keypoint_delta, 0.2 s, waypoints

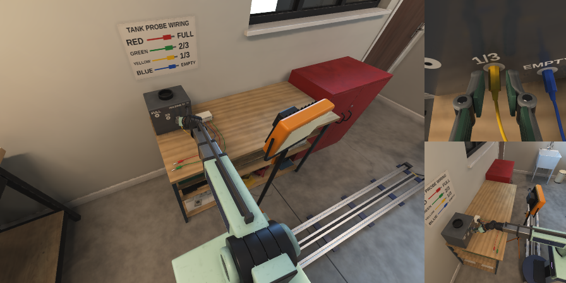R -208 728 829, -49 57 66, 87 31 37, 24. Base. Camera 1623, 0 74 67, 100 0 0

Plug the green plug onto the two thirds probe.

R502488494 B500500500
